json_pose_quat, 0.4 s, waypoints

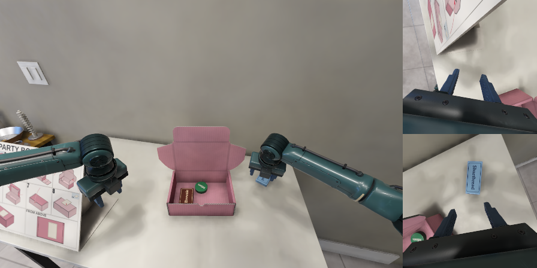R 560 -241 881, 35 -13 -93, -38 -92 -2, 64. L 440 280 924, 13 22 -97, 83 -55 -1, 49. Base. Camera 118 -1 1360, 84 -1 -54, -1 -100 0
{"right": {"position": [0.560, -0.241, 0.881], "rotation": [0.028, 0.963, -0.192, 0.185], "gripper": 0.064}, "left": {"position": [0.440, 0.280, 0.924], "rotation": [0.065, -0.874, -0.468, -0.109], "gripper": 0.049}, "base": [0.000, 0.000, 0.000]}

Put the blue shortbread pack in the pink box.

{"right": {"position": [0.640, -0.301, 0.844], "rotation": [0.044, 0.936, -0.327, 0.125]}}
